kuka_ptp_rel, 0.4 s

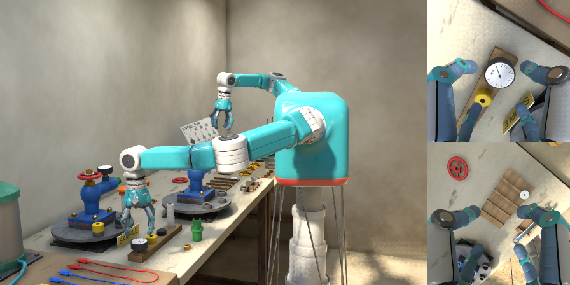R joints 73 95 -56 122 -78 88 69, 387 -378 274, 14 1 -99, -91 39 -13, 65, tips 0 -39 123, 38 0 123, 0 40 124, -39 0 123. L joints 58 66 -57 70 -95 85 74, 525 475 97, 0 -1 -100, 50 87 -1, 74, tips 0 43 123, 43 0 123, 0 -44 123, -43 0 123. Torso joints 451. Base. Camera 101 1750 605, 15 -97 -19, -99 -15 -2

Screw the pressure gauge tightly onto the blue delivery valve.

R: PTP_REL {A1 -0.02, A2 -0.06, A3 -0.02, A4 0.03, A5 -0.05, A6 -0.02, A7 0.07}
L: PTP_REL {A1 -0.62, A2 -0.69, A3 -0.26, A4 -0.84, A5 -0.33, A6 -0.85, A7 1.26}
L: GRIP(73.9)
